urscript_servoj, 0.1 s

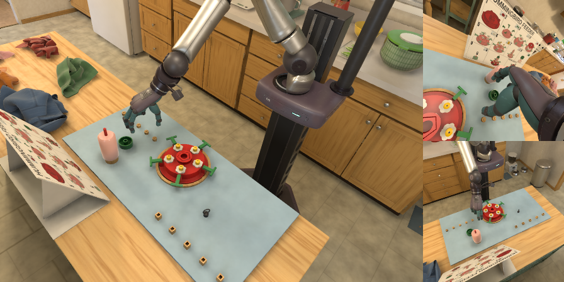R joints 64 45 42 102 -84 20 62, 543 -273 173, 0 0 -100, 90 -44 0, 75, tips 15 2 125, 23 91 126, 7 93 125, -10 40 65, -21 39 59. Torso joints 797. Base. Camera 987 322 843, -58 -41 -71, -64 76 9
servoj([1.1113, 0.7794, 0.7334, 1.7776, -1.4639, 0.3417, 1.0871])
rq_move(56)
set_thumb([0.015, 0.002, 0.125])
set_index([0.023, 0.091, 0.126])
set_middle([0.007, 0.093, 0.125])
set_ring([-0.010, 0.040, 0.065])
set_little([-0.021, 0.039, 0.059])
set_torso([0.797])
set_base([0.000, 0.000, 0.0000])

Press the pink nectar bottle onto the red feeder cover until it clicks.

servoj([1.1065, 0.9187, 0.8303, 1.5071, -1.2604, 0.5010, 0.7904])
rq_move(65)
set_thumb([0.015, 0.001, 0.125])
set_index([0.023, 0.092, 0.126])
set_middle([0.007, 0.092, 0.125])
set_ring([-0.010, 0.040, 0.066])
set_little([-0.021, 0.039, 0.060])
